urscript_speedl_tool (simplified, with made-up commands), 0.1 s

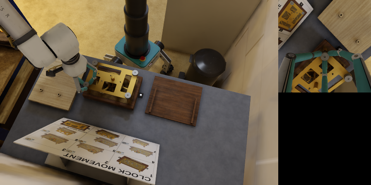R -215 785 357, 1 100 -1, 1 1 100, 18, tips 0 -15 199, 14 8 199, -14 8 200. Base. Camera 872, 0 93 38, 100 0 0

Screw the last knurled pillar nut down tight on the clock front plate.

speedl(in_tool([0.000, 0.000, 0.000, 0.00, 0.00, 0.36]), a=5)
rq_move(249)
set_thumb([0.000, 0.000, 0.000])
set_index([0.000, 0.000, 0.000])
set_middle([0.000, 0.000, 0.000])
set_base([0.000, 0.000, 0.00])
